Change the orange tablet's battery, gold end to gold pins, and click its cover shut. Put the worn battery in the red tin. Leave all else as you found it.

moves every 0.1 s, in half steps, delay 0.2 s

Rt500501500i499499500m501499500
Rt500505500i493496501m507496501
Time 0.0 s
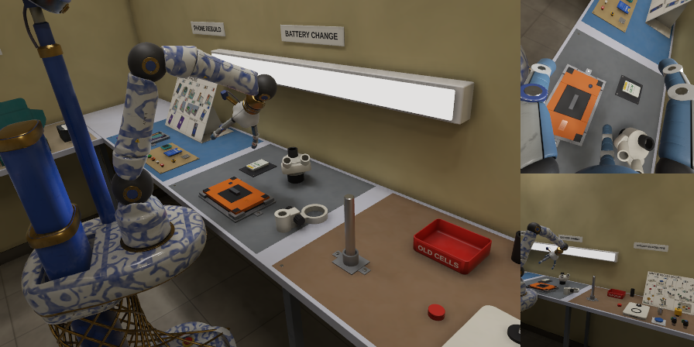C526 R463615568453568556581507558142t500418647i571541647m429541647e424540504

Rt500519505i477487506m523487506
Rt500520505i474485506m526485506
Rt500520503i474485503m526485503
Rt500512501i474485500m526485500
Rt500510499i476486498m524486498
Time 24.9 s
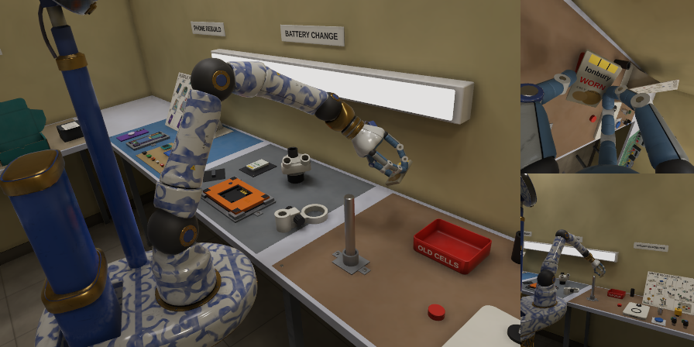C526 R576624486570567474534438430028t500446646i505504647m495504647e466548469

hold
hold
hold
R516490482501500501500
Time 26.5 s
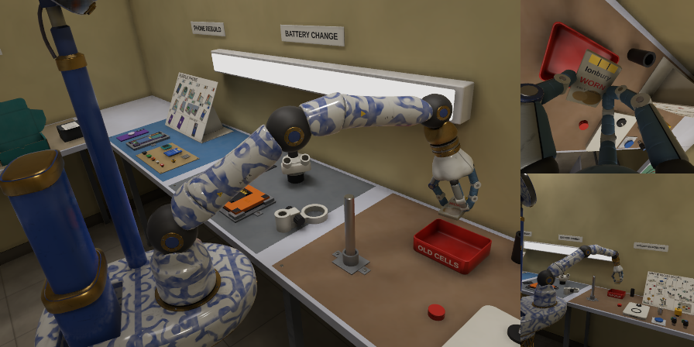C526 R606643454528596493556478420028t500446646i505504647m495505647e508578447

R503552497503500503500
R500526500
hold
hold
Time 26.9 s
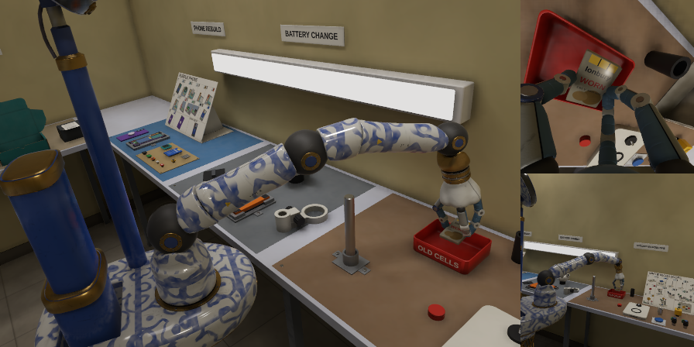C526 R607655453523597496558483420028t500446646i505504647m495505647e512586445

hold
hold
hold
R496504502499502507500t500525497i473483477m527483477
R492514503498502514500t500522498i475484480m524484480
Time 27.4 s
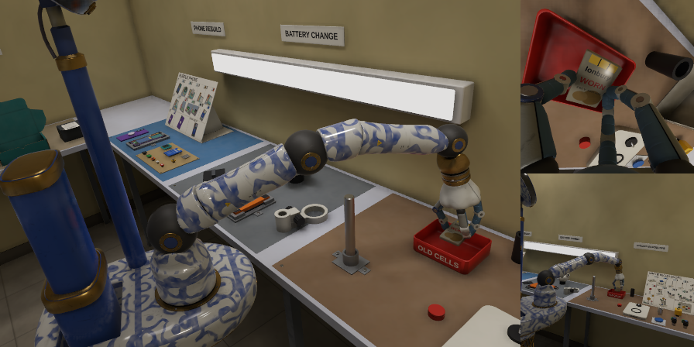C526 R607655454523597495558483420028t500446646i505504647m495505647e512586445

R493530502498502511500t500520498i477485482m522485482
R497542500t500518499i478486484m521486484
R497546500t500517499i480487485m520487485
R500544500m519487486
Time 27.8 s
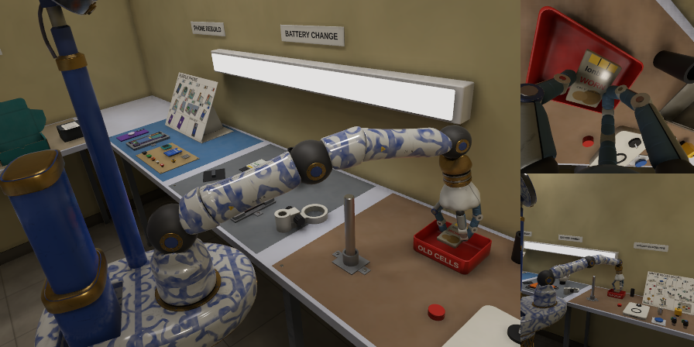C526 R606660454516598494558485420029t500446646i505504647m495504647e515594447

R500532500t500516499i481488486m519488486
R500520500
R499510499m518489487
Rt500515499i482488487
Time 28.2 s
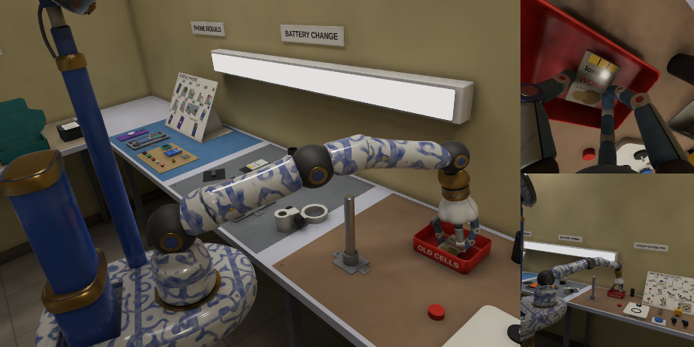C526 R606668454516598494558485420029t500445646i505504647m495504647e515596447

hold
Ri482489487
Rt500492500i500499499m500499499
Rt500488499i502500500m498500500
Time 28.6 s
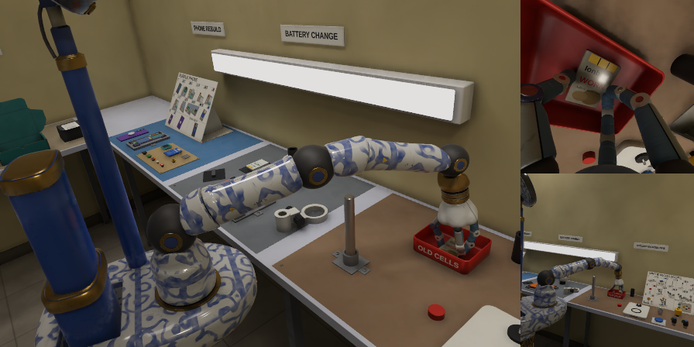C526 R605669454516598494558485420029t500445646i505504647m495504647e515596447

Rt500488498
Rt500490498i500501499
Rt500497500
Rt500501502m501500499
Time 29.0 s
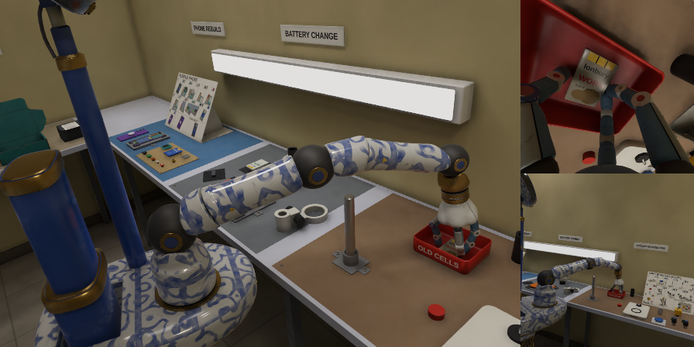C526 R605669454516598494558485420039t500434645i507503647m492504647e515596447

Rt500502502
hold
hold
hold
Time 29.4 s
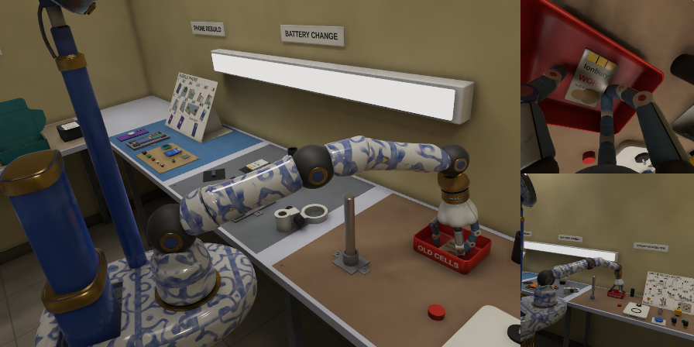C526 R605669454516598494558485420040t500433646i507504647m493504647e515596447

R500478500
R500452500
R499424501501500501500
R499404501504498501500
R493394504510498498500
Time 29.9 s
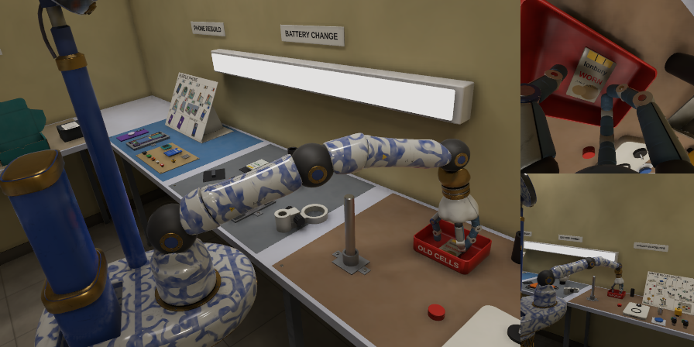C526 R605662454516598494558486420040t500433646i507504647m493504647e515594447

R488392510518498495500
R481392520527498495500
R474398531532498495500
R465412544535496495500
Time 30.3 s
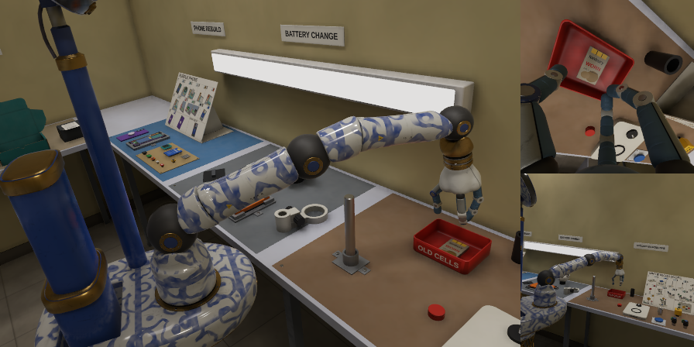C526 R604640456519598504559492419040t500433646i507504647m493504647e511583443

R457428552538496494500
R450448563539496493500e442420460
R446464570539496493500
R439478577539496493500
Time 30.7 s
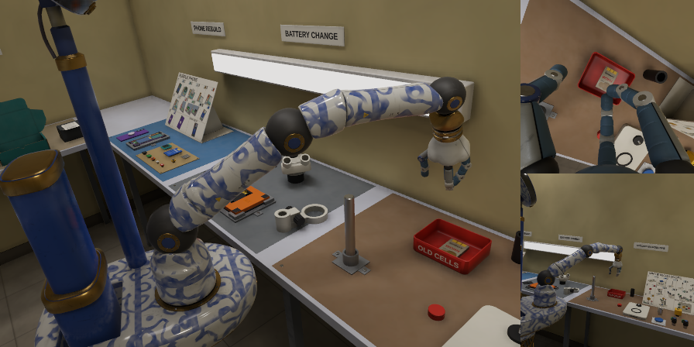C526 R596622467523593530560510421040t500433646i507504647m493504647e500565436

R436492580539496493500
R435502584537496493500
R434506586532496495500
R435508587525498496500
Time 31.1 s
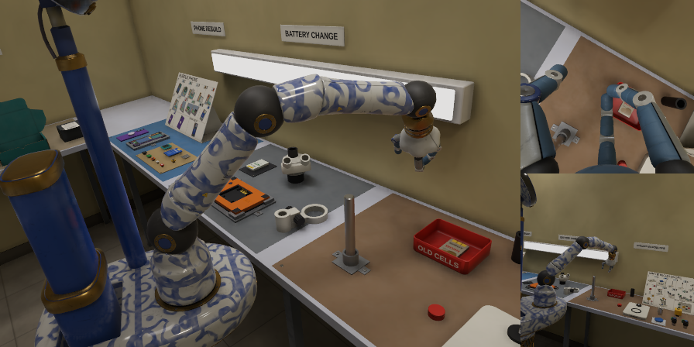C526 R583618484527579555564528428040t500433646i507504647m493504647e488553430

R439510580520498496500
R454514561513498498500
R470514538
R486508517
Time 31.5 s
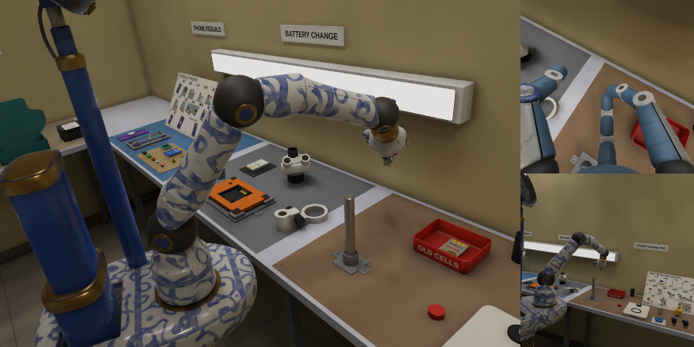C526 R570619502528568567566537435040t500433646i507504647m493504647e482549430

hold
R500500500
R500500500
hold
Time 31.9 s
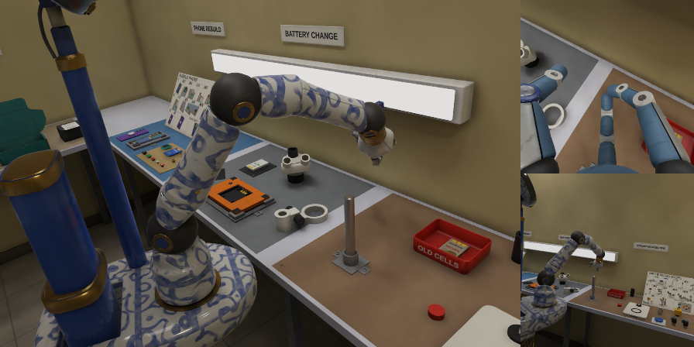C526 R567621506528567568566538435040t500433646i507504647m493504647e481549430

B499504500
B496510500
B493518500
B491524500
B489530500
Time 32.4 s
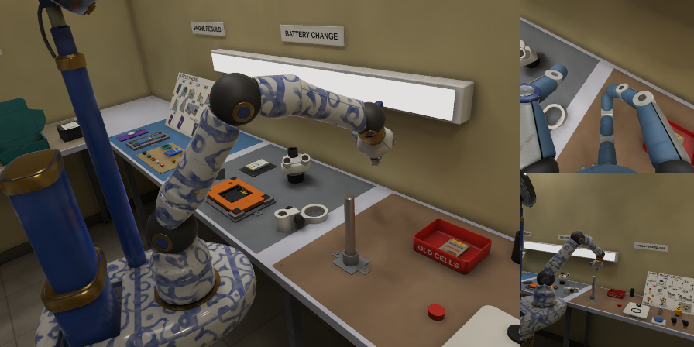C526 R566621508528567568566538435040t500433646i507504647m493504647e479549433

B487535500
B485539500
B484542500
B483544500
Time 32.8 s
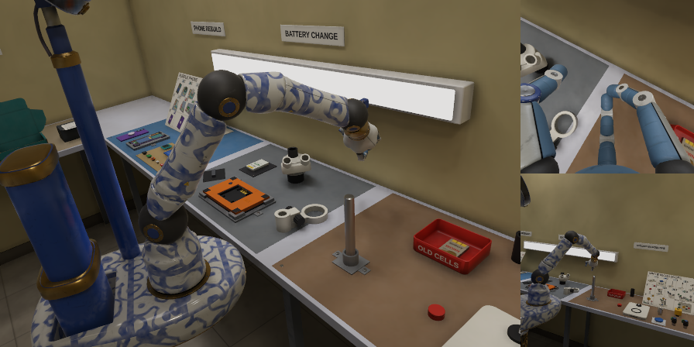C526 R557621520528567568566538435040t500433646i507504647m493504647e470549446

B483544500
B484543500
B485541500
B486538500
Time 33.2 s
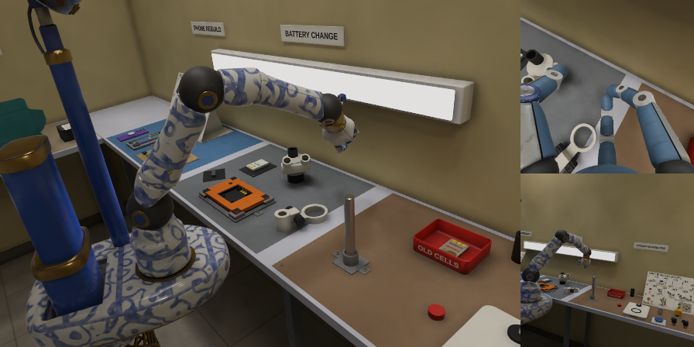C526 R545621536528567568566538435040t500433646i507504647m493504647e458549462

R500500500 B487534500
B489528500
B492522500
B494515500
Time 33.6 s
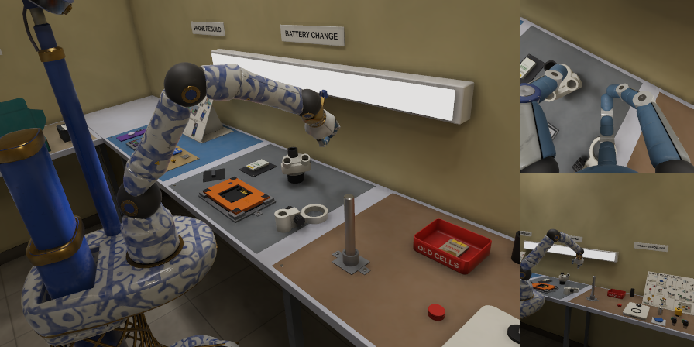C526 R535621549528567568566538435040t500433646i507504647m493504647e449549475

B497507500
hold
hold
hold
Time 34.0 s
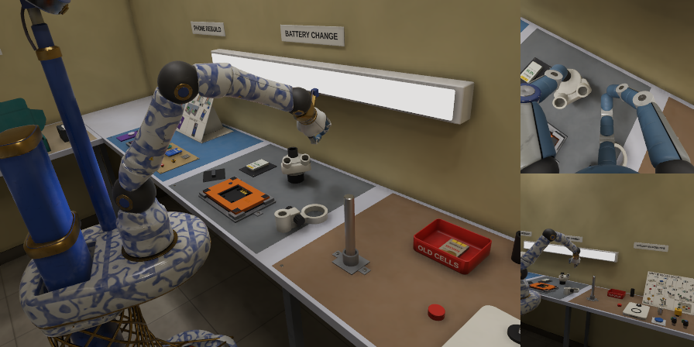C526 R532621554528567568566538435040t500433646i507504647m493504647e446549478

hold
hold
R497498503
R484492518
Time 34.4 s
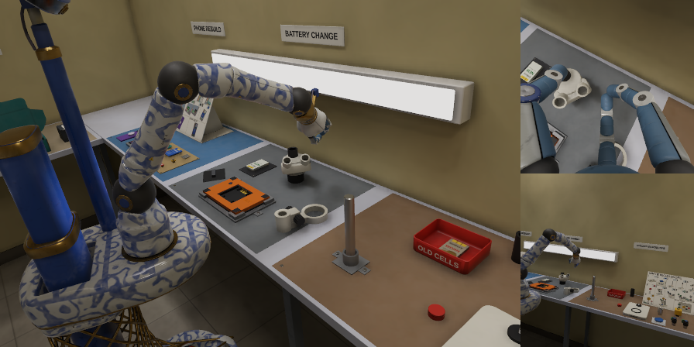C526 R532621554528567568566538435040t500433646i507504647m493504647e446549478

R467486535500498503500
R447488554503496508500
R433490569508492515500
R428494578509488522500
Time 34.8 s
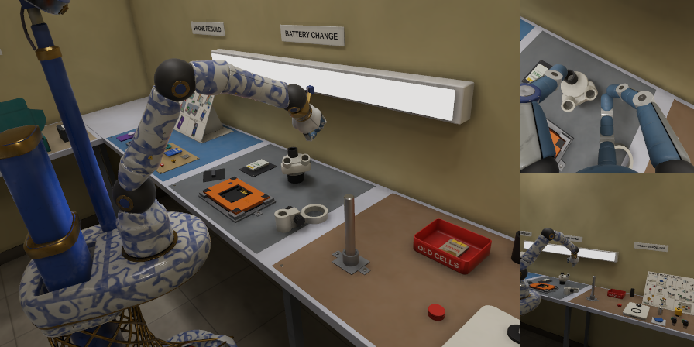C526 R525619561525567569566541437040t500433646i507504647m493504647e443547481

R429496576508486529500
R431498577508484532500
R429502576507484534500
R429508576504488528500
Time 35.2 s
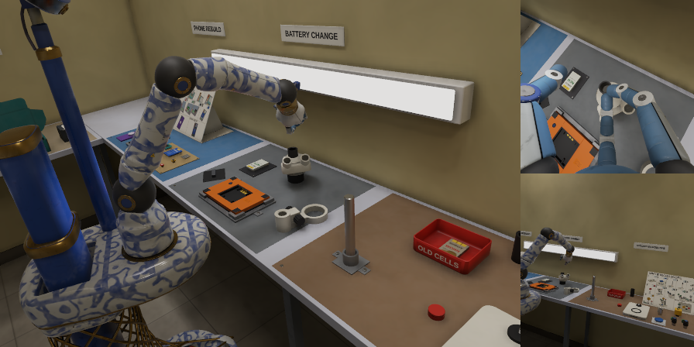C526 R509618578505566575562557446040t500433646i507504647m493504647e445548486

R428514578501490523500
R429526576498492517500
R435542570495492514500
R444550560483494509500
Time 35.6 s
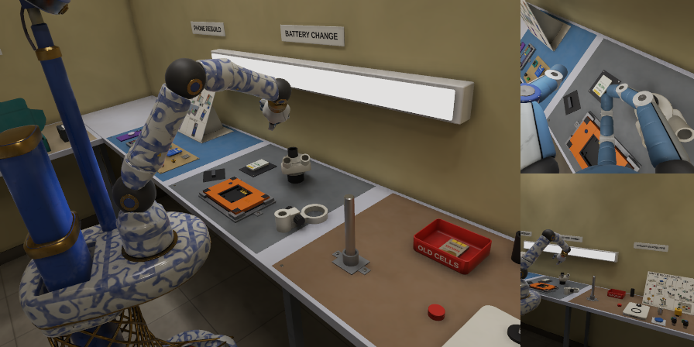C526 R493621594488565575555568450040t500433646i507504647m493504647e448551493

R455554548470496502500
R467550535463498496500
R480546525463500493500
R485540519463500490500
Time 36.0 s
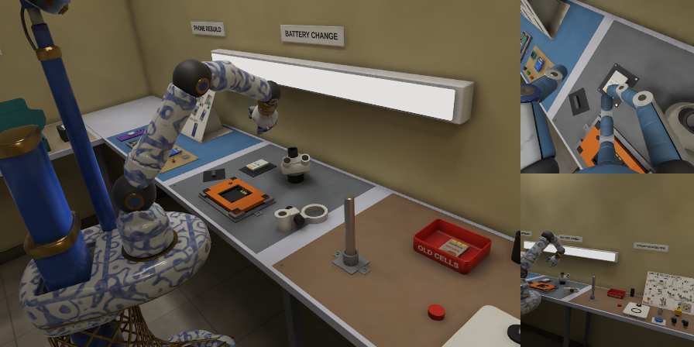C526 R483633605483577561554559440040t500433646i507504647m493504647e448554507

R486540517463500490500
R488542513463500490500
R490544510461500489500
R493546510461500489500
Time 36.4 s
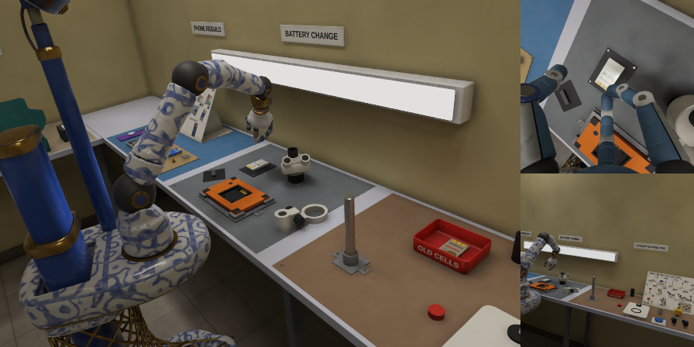C526 R481643608488592538558537427040t500433646i507504647m493504647e444558521

R493550510463500487500
R495560509464500489500
R496564504467500488500
R497558503477500492500
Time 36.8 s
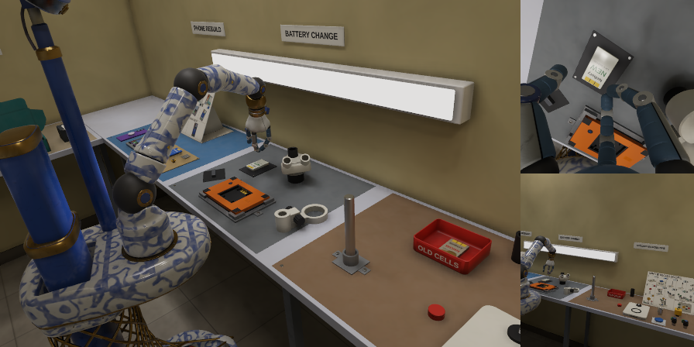C526 R479654609496599511560511421040t500433646i507504647m493504647e441567536

R499544501488500495500
R500524500
R500508500
hold
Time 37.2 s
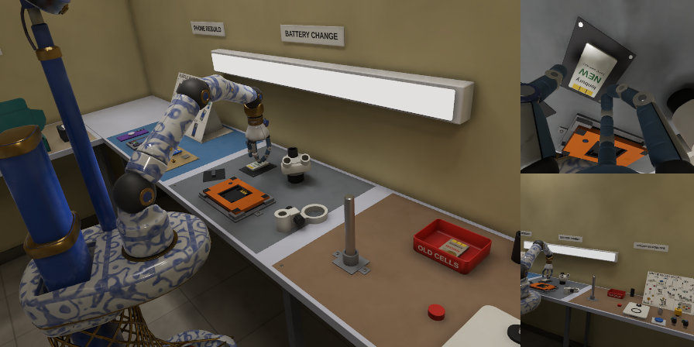C526 R479664609500600500560500420040t500433646i507504647m493504647e440574543

hold
R501516499500502500500
R501530499
R501530499500502503500
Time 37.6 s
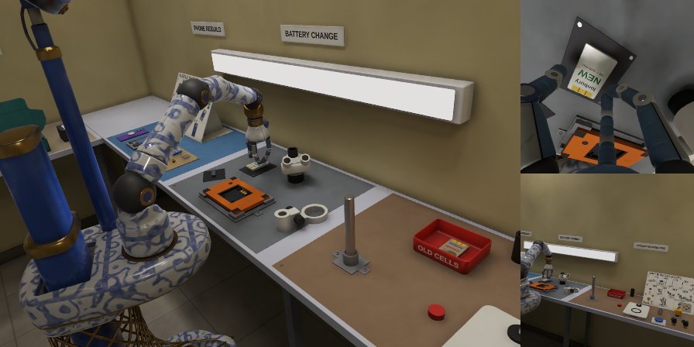C526 R479665609500600500559500420040t500433646i507504647m493504647e440574543

R500522500
R500514500500500500500
R500504500
hold
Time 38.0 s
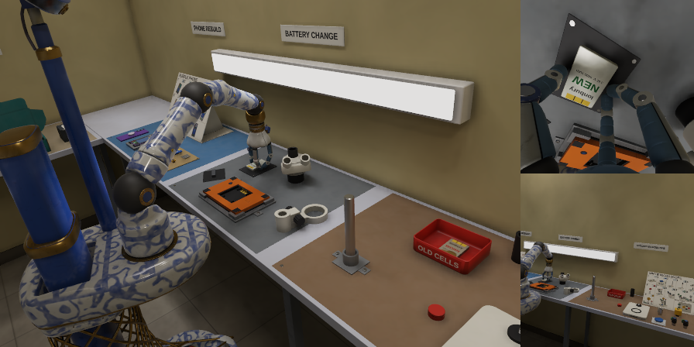C526 R479670609499600500559500419040t500433646i507504647m493504647e441577544

hold
Rt500511500i497499500m503499500
Rt500513500i496498500m504498500
hold
Rt500509500i492496495m508496495
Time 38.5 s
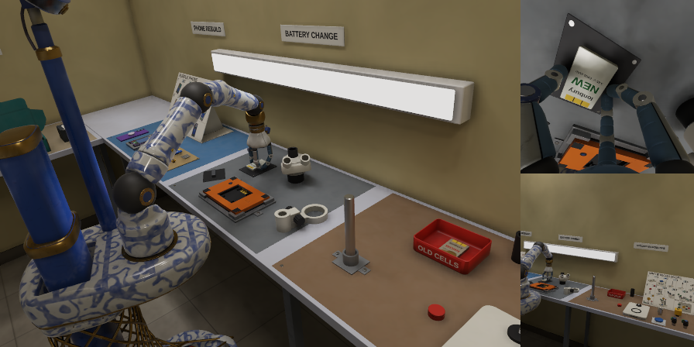C526 R480670609500600500559500419036t500438647i507504647m493504647e441577544

R500494500t500517499i482490486m518489486
R500488500t500526498i474485478m526485478
R500478500t500527497i474485478m526485478
R499476499t500527497i474485479m526485479
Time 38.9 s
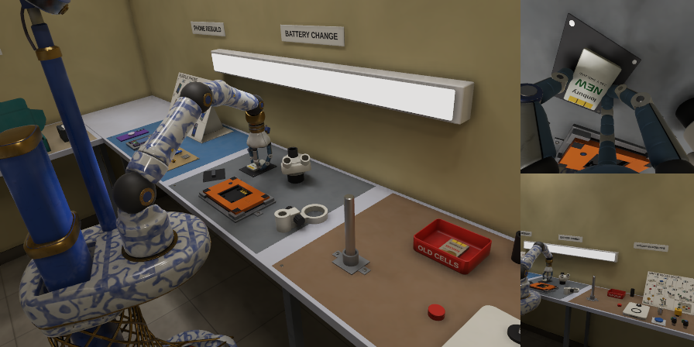C526 R480669609500600500559500419031t500442646i505503646m494503647e441576544

R499482499
R500492500
hold
hold
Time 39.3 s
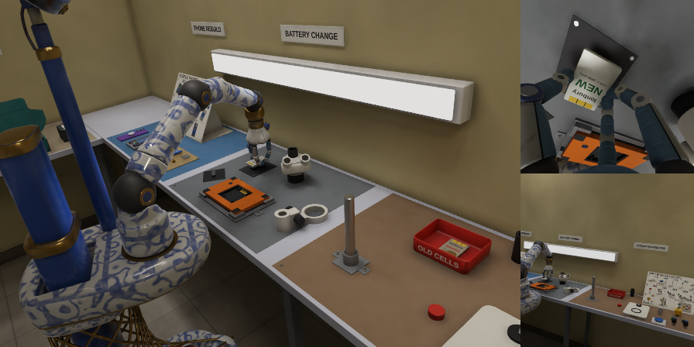C526 R479666609500600500559500419030t500443646i505503646m495503646e440575543

R500484497504486501500
R498466496510472501500
R495456487520460502500e514452447
R491456481528452505500
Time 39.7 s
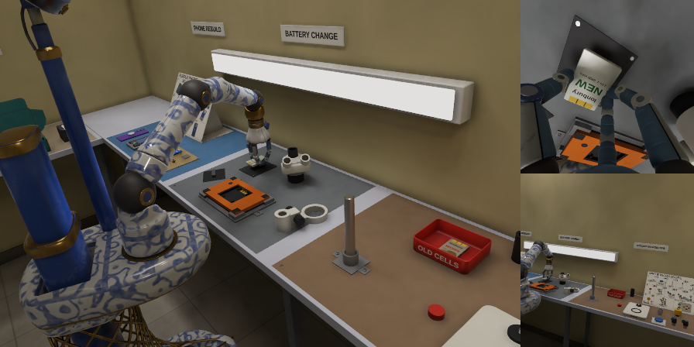C526 R479663609499600502564502423030t500443646i505503646m495503646e440572541

R489460473534448504500
R486466471537450502500
R485474469538452497500
R485480467541452494500
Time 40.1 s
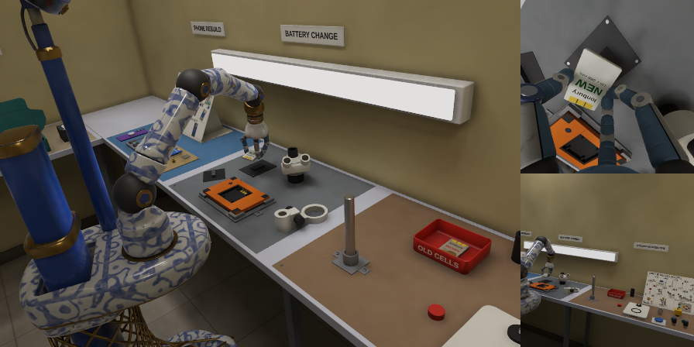C526 R477655605493597522586516452030t500443646i505503646m495503646e444560524

R483484465539450490500
R482488464536450487500
R480490465532450483500
R480492465529450478500
